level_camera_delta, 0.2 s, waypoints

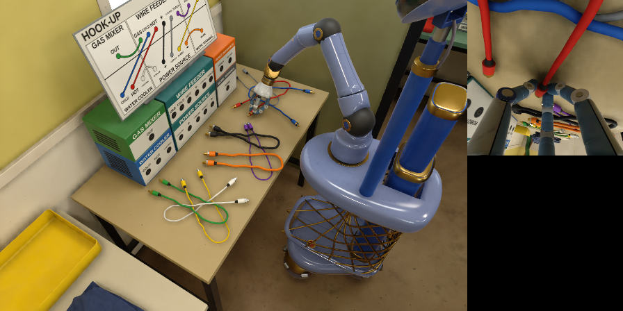R 58 1085 1195, -38 88 -27, 58 0 -81, 11, tips 0 -20 151, 9 6 146, -4 8 146. Base. Camera 1911, -3 76 64, 100 4 0

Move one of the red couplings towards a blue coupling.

R499454500500500500519t500539477i469481472m528477472 B500500500
